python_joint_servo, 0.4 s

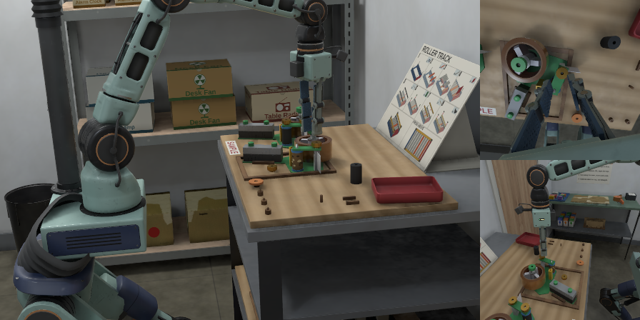R joints -18 23 -3 85 2 73 172, 526 135 141, 0 1 -100, 38 -93 -1, 32. Torso joints 219. Base. Camera 160 -1558 614, 10 95 -31, 99 -12 -5
arm.servo_j([-0.307, 0.394, -0.059, 1.481, 0.030, 1.267, 2.998])
arm.gripper.move(0.032)
torso.move(0.219)
base.move(0.000, 0.000, 0.000)

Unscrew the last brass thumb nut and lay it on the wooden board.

arm.servo_j([-0.742, 0.496, -0.696, 1.466, 0.325, 1.296, 3.012])
